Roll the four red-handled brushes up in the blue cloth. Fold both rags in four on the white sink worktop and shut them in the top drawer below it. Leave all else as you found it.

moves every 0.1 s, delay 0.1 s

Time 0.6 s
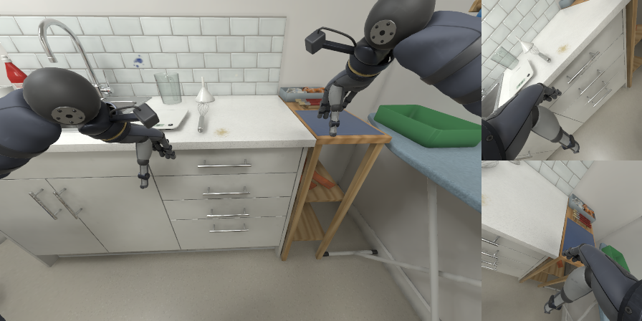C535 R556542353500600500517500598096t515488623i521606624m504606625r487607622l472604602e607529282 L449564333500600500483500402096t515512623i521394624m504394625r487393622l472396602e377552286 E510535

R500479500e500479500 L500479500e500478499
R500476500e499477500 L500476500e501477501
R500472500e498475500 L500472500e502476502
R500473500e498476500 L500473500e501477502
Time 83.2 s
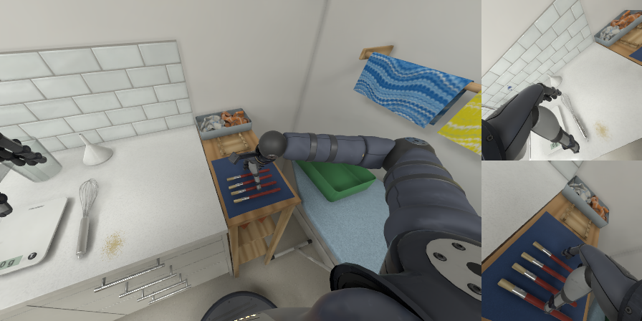C546 R511623348506599485467516593096t515488623i524606624m507606625r490540566l479539560e598570320 L402560294500600500535500406096t515512623i521394624m504394625r487393622l472396602e364549217 E480546

R500505500
R500505500
R499505500
R499505500
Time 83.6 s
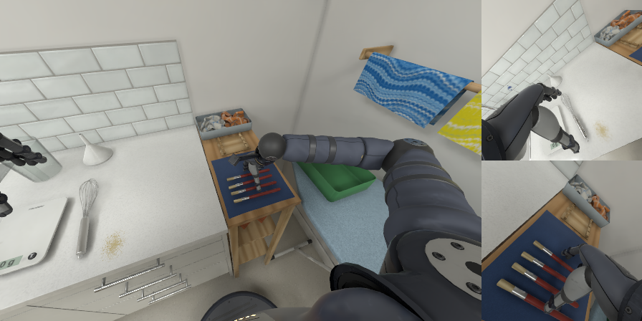C546 R511625348506599485467516593096t515488623i524606624m507606625r490540566l479539560e597571319 L402560294500600500535500406096t515512623i521394624m504394625r487393622l472396602e364549217 E480546

R500504500
R500502500
hold
hold
